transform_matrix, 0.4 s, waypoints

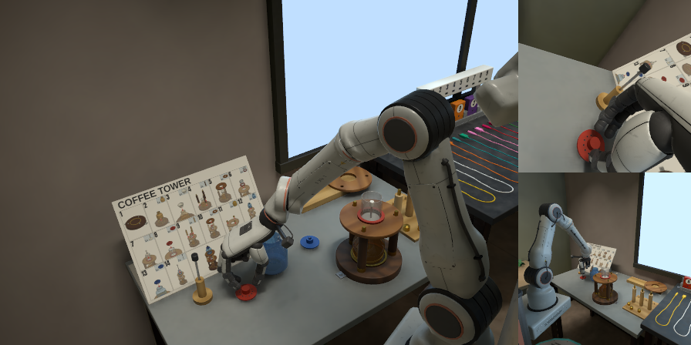R 578 59 55, -1 0 -100, 76 65 -1, 29, tips 22 41 177, 33 92 178, 9 92 178, -14 57 94, -31 56 85. Base. Camera -84 663 935, 59 -62 -52, -75 -66 -7
matrix: -0.649 0.761 -0.006 0.578 0.761 0.649 -0.005 0.059 0.000 -0.007 -1.000 0.055; gripper: 0.029; thumb: 0.022 0.041 0.177; index: 0.033 0.092 0.178; middle: 0.009 0.092 0.178; ring: -0.014 0.057 0.094; little: -0.031 0.056 0.085
base: 0.000 0.000 0.000

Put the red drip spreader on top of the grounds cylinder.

matrix: -0.649 0.761 -0.005 0.578 0.761 0.649 -0.004 0.061 0.000 -0.006 -1.000 0.033; index: 0.033 0.091 0.177; little: -0.030 0.056 0.085
